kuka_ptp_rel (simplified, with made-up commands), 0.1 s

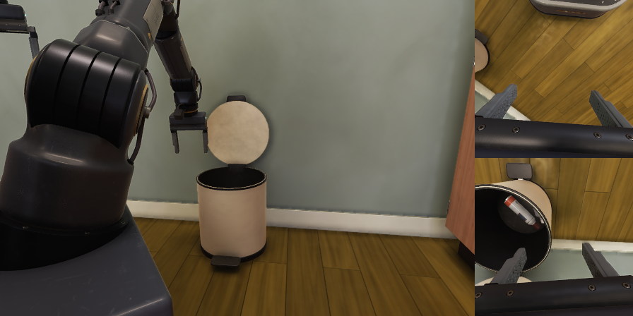R joints 15 47 -26 69 3 46 -2, 552 -501 371, 15 -9 -98, 52 86 0, 84. L joints -44 39 -4 69 -13 86 43, 441 -64 622, 0 0 -100, 0 100 0, 110. Torso joints 22. Camera -346 -179 588, 85 -47 -26, -49 -87 -2

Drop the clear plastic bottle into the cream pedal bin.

END
